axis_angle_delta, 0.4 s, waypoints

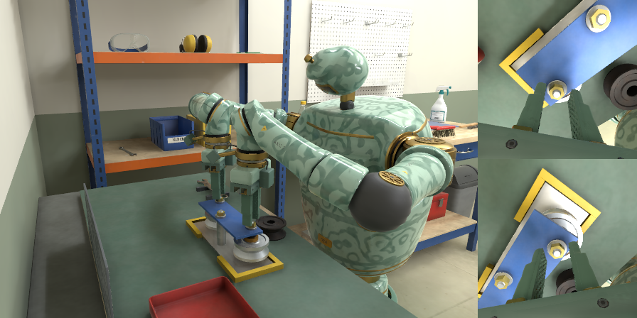R 462 -76 124, -1 1 -100, -68 -73 0, 29. L 464 95 123, 0 -2 -100, -80 -60 1, 29. Base. Camera 822 716 446, -45 -85 -26, -88 47 0

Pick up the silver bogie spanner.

right position: -2.5 -6.0 1.7; rotation: -0.01 0.03 -1.00 11.9; gripper: 3.6
left position: 0.9 3.8 3.3; rotation: -0.32 0.11 0.94 29.1; gripper: 5.1
base: 0.0 0.0 0.0
